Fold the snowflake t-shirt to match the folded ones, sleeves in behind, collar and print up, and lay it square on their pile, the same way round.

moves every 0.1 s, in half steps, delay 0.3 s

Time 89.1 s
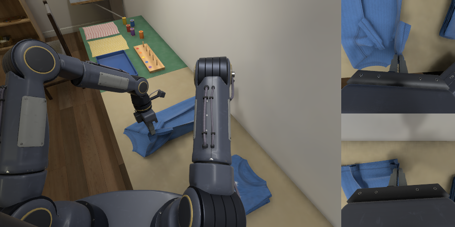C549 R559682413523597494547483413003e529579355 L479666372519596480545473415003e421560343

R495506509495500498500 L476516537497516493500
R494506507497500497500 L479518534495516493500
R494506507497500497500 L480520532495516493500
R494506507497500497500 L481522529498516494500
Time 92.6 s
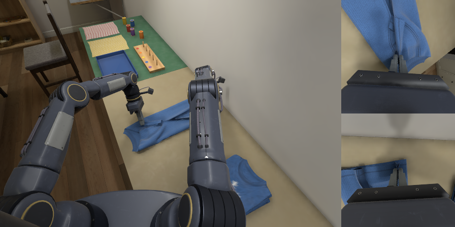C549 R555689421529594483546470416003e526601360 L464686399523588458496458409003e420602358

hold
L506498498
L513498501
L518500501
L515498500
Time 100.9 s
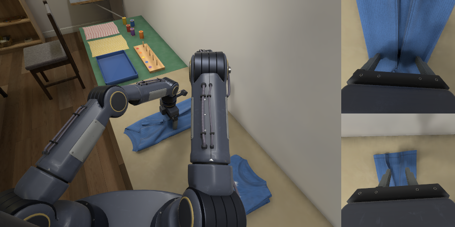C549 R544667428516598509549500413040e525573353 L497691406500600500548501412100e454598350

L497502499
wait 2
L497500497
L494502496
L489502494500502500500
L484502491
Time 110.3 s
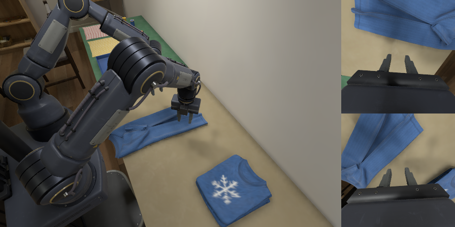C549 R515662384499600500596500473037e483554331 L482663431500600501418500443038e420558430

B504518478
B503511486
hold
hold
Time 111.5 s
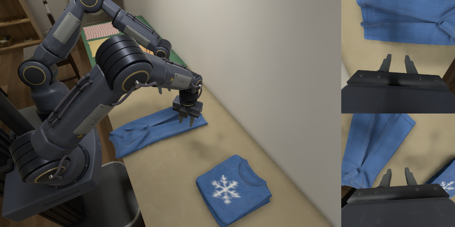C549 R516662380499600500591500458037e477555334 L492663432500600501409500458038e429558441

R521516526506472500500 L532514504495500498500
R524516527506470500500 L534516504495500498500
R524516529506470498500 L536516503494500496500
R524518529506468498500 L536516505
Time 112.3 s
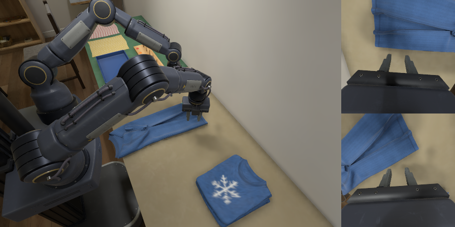C549 R526669392498600506600502498037e485568337 L506669434503600494409500458038e437570443

R521514526506472500500 L533514502495500498500
R519514525506474500500 L531512503497500497500
R518512523506476498500 L527512502497500497500
R516512519504478499500 L525510503497500497500
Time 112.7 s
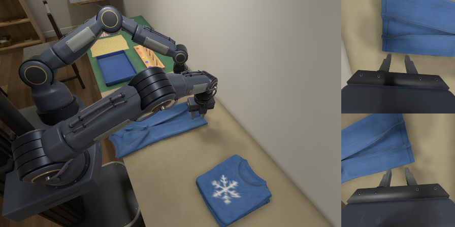C549 R532673398496599510598502521037e489578339 L514673435504599490409500458038e441579443

R512508514504482499500 L519508503497500499500
R506504509 L511504500
R501500504
hold
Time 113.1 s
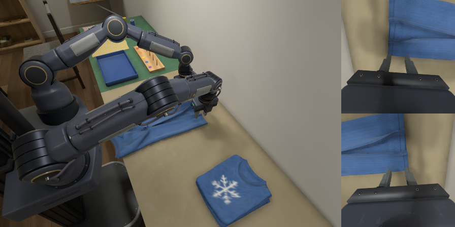C549 R536676403494599512592501538037e491586342 L520676436506599487409500458038e444587441

hold
R499512498 L500512500
R501526497 L500526500
R501538497 L499536498
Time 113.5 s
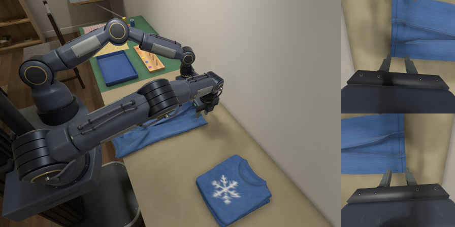C549 R537677405494599513591500542037e491588343 L522677436506599487409500458038e445589441

R501538497 L501538497499500498500
R501538497 L501538497
R501530497 L501532497
R499518498 L499516498
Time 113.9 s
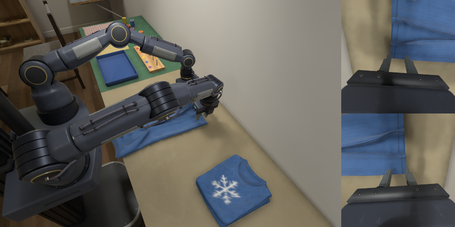C549 R537682405494599513591500542037e492592344 L522682436506599487409500458038e446592440

L497504499
hold
hold
hold
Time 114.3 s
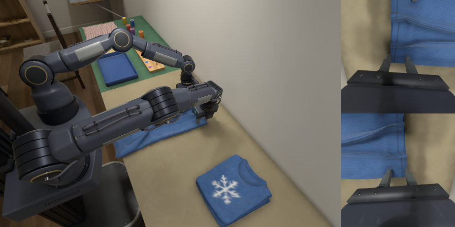C549 R538689404494599513591500542037e492597345 L523689436506599486409500458038e448597440

R498500501 L499500498
R498504501 L499504498
R497506499 L497506497
R497506499 L497506497
R497506499 L497506499
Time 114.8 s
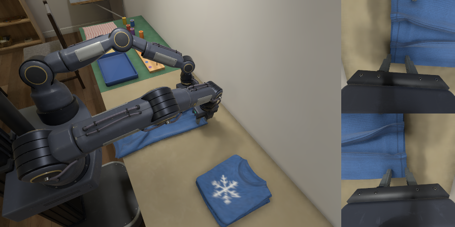C549 R538689404494599513591500542037e492597345 L523689436507599486409500458038e447597440

R498506501 L499506498
R498506501 L497506499
R496506501 L497506497
L497508499
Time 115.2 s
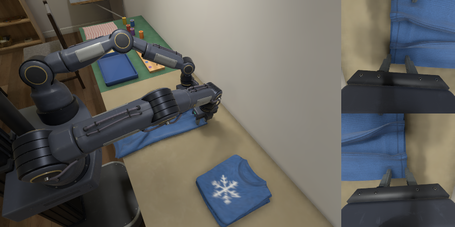C549 R538690404494599513591500542037e492598346 L523690436507599486409500458038e448598439

hold
hold
hold
R496506500
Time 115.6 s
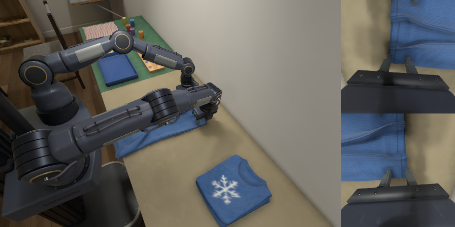C549 R538691405494599513591500542037e492599346 L523691436507599486409501458038e448599439

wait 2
R494506500501498502490 L494506496500500500490
R490506497 L490506496
R488506496 L487506494
R488506496500500500500
L495506498499500503497
hold
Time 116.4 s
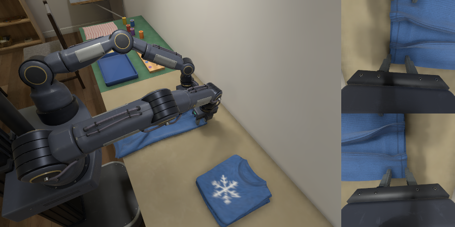C549 R538691405494599513590500543037e492599346 L523691436507599487409501458038e448598439

L495506498500500500500
hold
hold
hold
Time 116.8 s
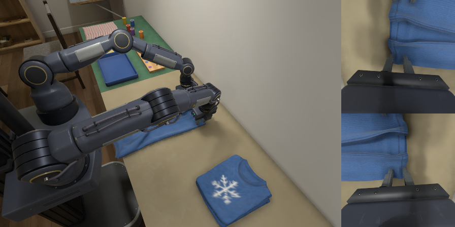C549 R537691404494599514590500543027e492598345 L522691435507599486409500458026e448598440

R495506498500500500490 L494506496498500501490
R490506496 L490506496
R487506494 L487506494
L490506496501500502500
R494506496501500502497
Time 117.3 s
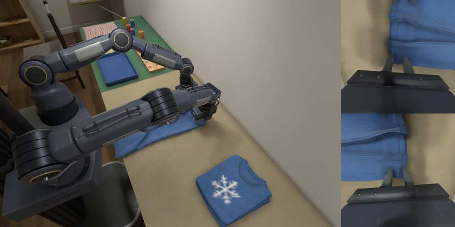C549 R537691404494599514590500543027e492597345 L522691435507599486410501457026e447598440

hold
R495506498
hold
hold
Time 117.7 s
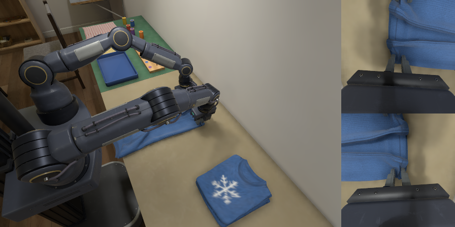C549 R536691404494599514591499543016e492596344 L521691435507599487410501457017e447596440

R494506496498500501492 L495506498500500500492
R490506496498500501492 L490506496500500500492
R484506493 L486506493498500501492
hold
L492506497
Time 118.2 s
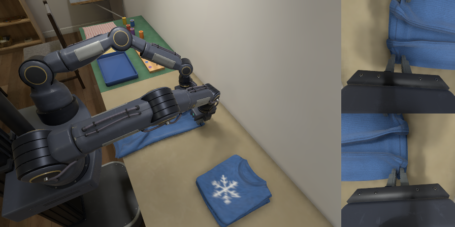C549 R536691404494599514591499542010e492596344 L521691435507599487410501457017e447596440

L495506498501500502495
hold
hold
hold
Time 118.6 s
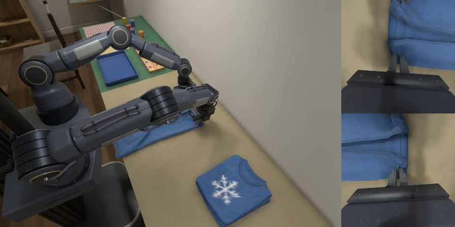C549 R535691403494599514591499542007e492595344 L520691434507599486410501457008e446595441

hold
R490494496 L490492496500502500500
R484480493 L484480493
R482470492500500500495 L483470494
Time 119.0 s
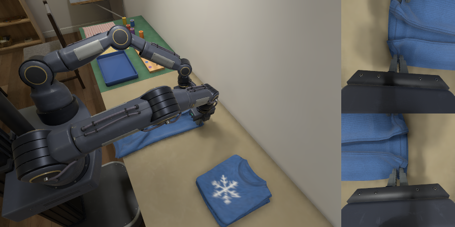C549 R535691403494599514591500542007e492595344 L520691434507599487410501457005e447595441

R482464492 L482464492
R481462490 L479462491
R478462489 L479462491
R477462490502500499500 L477462490
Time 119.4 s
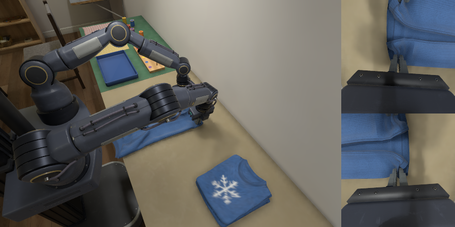C549 R532688402494599514591500542006e492590342 L517688433507599487409501458005e445590442

R474460489 L474458489499500498500
R473458487 L474458489
R471458486499500498500 L471458488501502497500
R469458487 L469458487
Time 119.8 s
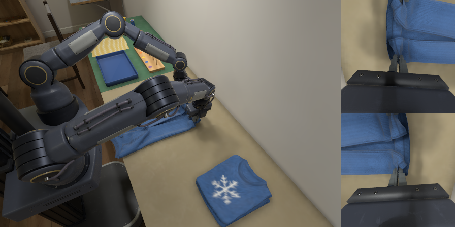C549 R528680400494599514591499542003e491581338 L513680431507599487409501458005e442581443

R466458485 L466458485
R466458485502500499500 L465460484500500500500
R464458484 L463460483
R461462483 L461460483502500499500
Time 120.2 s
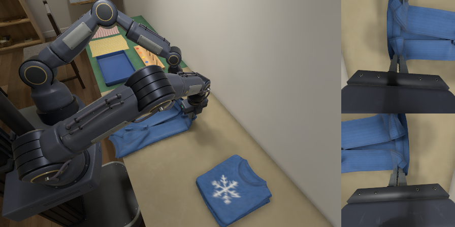C549 R523671398496599514591498542003e488571334 L508671429509599487409503458005e436571444

R460464481499500498500 L459462484501500497500
R458464480 L457464483
R458466480 L458466480
R456468481502500499500 L455468479500500500500
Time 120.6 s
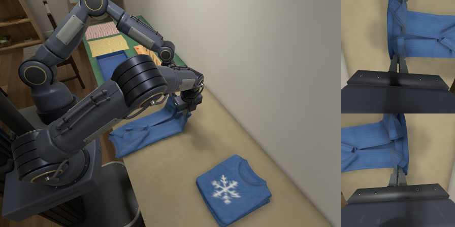C549 R515663394496599515591497542003e483561329 L500663425509599488409503458005e430561443

R453472480501500497500 L453472480502500499500
R452476478 L453476480501500497500
R452478478 L453478480
R453482480502498499500 L452482478
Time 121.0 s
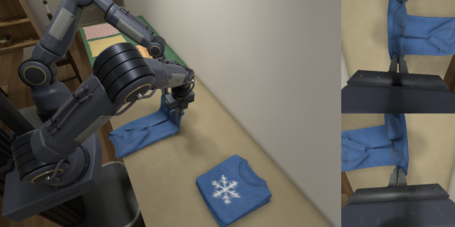C549 R508657391497599515591496542003e478552324 L493657422510599488409504458005e422552442

R453486480 L452486478502500499500
R452490478499500498500 L453490480
R452494478 L453494480
R455496479 L453496480499500498500
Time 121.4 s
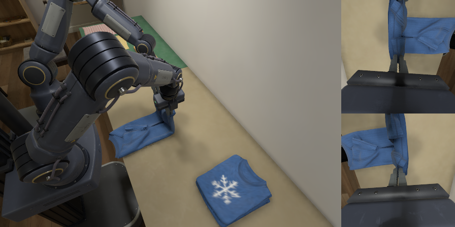C549 R497651386499599516590494542003e471545320 L482651417512599488409506458005e415546441

R455498479502500499500 L455500479
R455502479 L456502481501500497500
R458506480501500497500 L456506481
R461508483 L458508482
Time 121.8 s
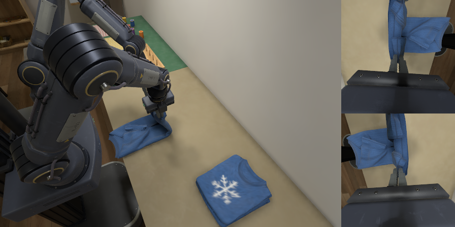C549 R487650381500599516590493542003e466541316 L472650412513599489409507458005e409541439

R461510483 L461510483
R461512483 L464510484501500497500
R463512483 L465512484
R466512485501500497500 L466514485
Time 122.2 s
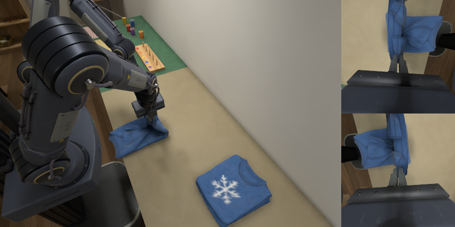C549 R480651377501598517590491542003e462538314 L464651409514598490410508458005e405538436

R469514487 L469514487
R471516488 L471514488
R473516487 L473516487
R476514488 L474516489501500497500
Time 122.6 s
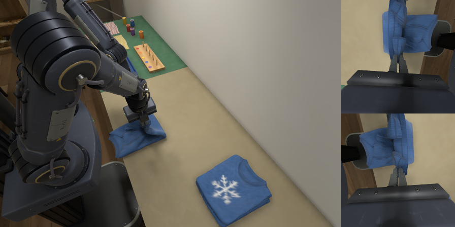C549 R471654374502598518590491542003e459536315 L456654405515598490410510458005e403536434

R477512490 L477512490
R484508493 L484506493
hold
hold
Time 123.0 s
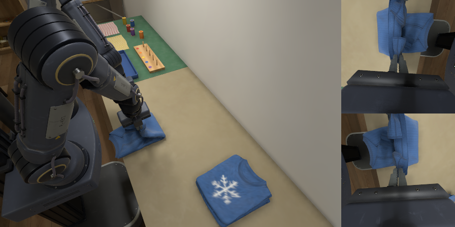C549 R466657371502598518590490542003e458535317 L451658402516598491410510458005e404535431

R500498500501500497500
hold
R497498499
hold
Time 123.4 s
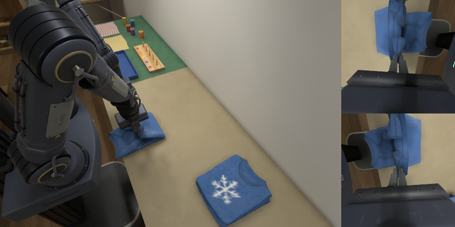C549 R464659370502598518590490542003e457535318 L449659402516598491410511458004e404535430

hold
R500500500 L500500500
R503500501 L503500501 B499500500
R503500501 L503500501 B498500500
R503498501 L503498501 B497500500
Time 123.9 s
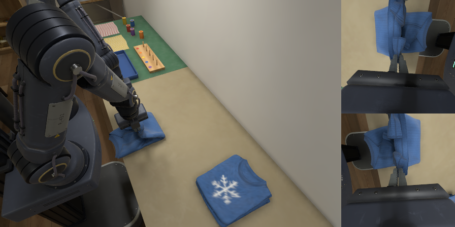C549 R464658370503598518590489542003e457535318 L449659402516598491410511458004e404535430

R505498502 L505498502 B496500500
R508498503 L508498503 B495500500
R509500505 L508500503 B494500500
R509500505 L510500504 B493500500
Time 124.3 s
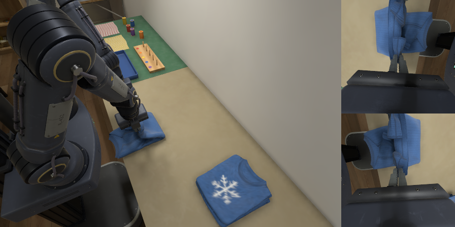C549 R465659370503598518590489542003e457535318 L449659402516598491410511458004e404535430

R510500504 L511500506 B493500500
R513498506 L513498506 B492500500
R516498507 L513498506 B492500500
R516498507 L516498507 B491500500
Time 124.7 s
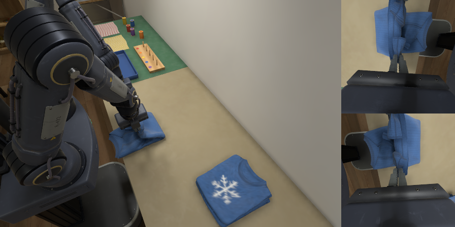C549 R464659370503598518590489542003e456536317 L449659402516598491410511458004e403536430

R516498509 L516498509 B490500499
R516500507 L516498509 B489500499
R519500510 L519500510 B488500500
R521498509 L521500509 B488500500
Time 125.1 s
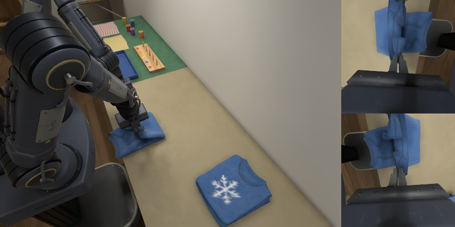C549 R465659370503598518590489542003e454537315 L449659402516598491410511458004e401537430

R522498511 L523498510 B487500500
R523500510 L523498510 B486500500
R522498511 L521498509 B486500500
R526498511 L524500512 B486500500
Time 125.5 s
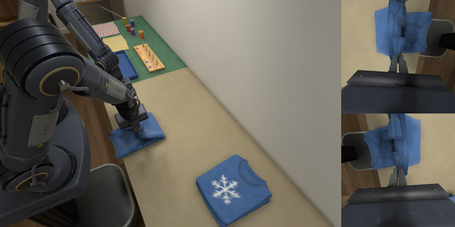C549 R465659370503598518590489542003e452538314 L449659402516598491410511458004e398539429

R526498511 L524500512 B485500500
R526500511 L526498511 B485500500
R526498511 L526498511 B484500500
R527498513 L529498512 B484500500
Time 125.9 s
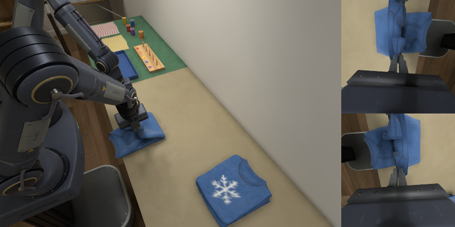C549 R465659370503598518590489542003e449541312 L449659402516598491410511458004e395541429

R527498515 L529498514 B483500500
R529498512 L529498512 B483500500
R530500512 L529500514 B483500500
R529500512 L529498514 B483500499
